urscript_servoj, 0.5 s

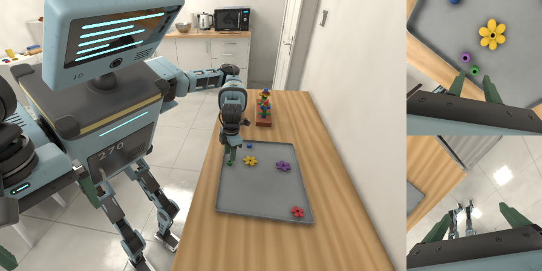R joints 11 139 39 108 137 -86 41, 420 -269 1145, 0 0 -100, 0 -100 0, 110. L joints 99 77 -82 135 -101 85 -62, 352 322 842, 0 0 -100, 86 -51 0, 40. Torso joints 381. Base. Camera 712 -247 1429, -54 61 -58, 77 64 -5
servoj([0.1852, 2.4275, 0.6838, 1.8799, 2.3902, -1.4947, 0.7156]) # right
rq_move(0) # right
servoj([1.7293, 1.3401, -1.4274, 2.3648, -1.7625, 1.4893, -1.0756]) # left
rq_move(162) # left
set_torso([0.381])
set_base([0.000, 0.000, 0.0000])

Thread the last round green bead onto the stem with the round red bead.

servoj([1.6437, 1.3168, -1.4722, 2.3274, -1.8691, 1.4115, -1.0730]) # left
